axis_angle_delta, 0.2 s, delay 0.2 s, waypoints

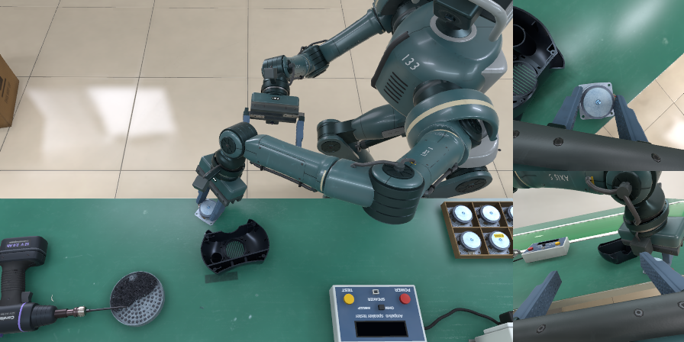R 438 221 117, 8 99 -12, 100 -8 6, 110. L 583 337 30, 36 27 -90, 61 -79 1, 44. Camera 487 722 837, -2 -51 -86, -100 1 1

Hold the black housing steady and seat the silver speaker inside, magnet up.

right position: 0.0 0.0 0.1; rotation: -0.99 -0.10 0.02 0.5
left position: 0.0 0.0 1.1; rotation: -0.53 0.03 0.85 0.7; gripper: 3.5
